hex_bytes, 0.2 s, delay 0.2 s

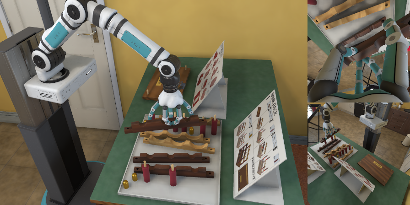R 21 802 946, -1 100 -8, 5 -8 -100, 19, tips 0 -19 146, 89 -29 145, 8 15 145, -8 15 145, -89 -29 145. Base. Camera 1043, -4 60 80, 100 7 0

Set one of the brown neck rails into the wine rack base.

8265948358038016CDF9B800800800800800800800800800800800800800800800800800800
